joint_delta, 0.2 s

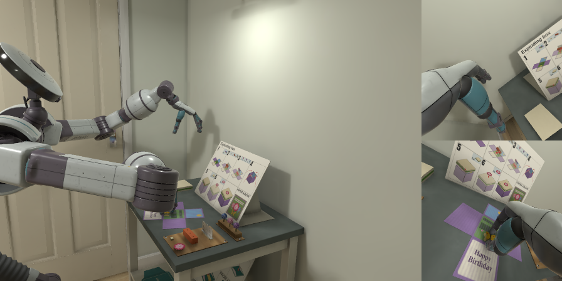R joints 116 34 -99 128 39 -96 109, 626 -19 822, 6 0 -100, 97 -24 6, 9, tips 21 37 153, 23 78 155, 9 55 89. L joints 107 54 -46 95 62 -90 30, 833 370 1099, 0 0 -100, -100 0 0, 119, tips 22 14 152, 30 -130 154, 6 -130 154. Torso joints 347. Base. Camera 351 -1244 1400, 35 91 -21, 93 -36 2

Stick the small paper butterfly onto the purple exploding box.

R500499499499498499500499t501502500i500501500m500500500 L500500500499500500500500 B500500500
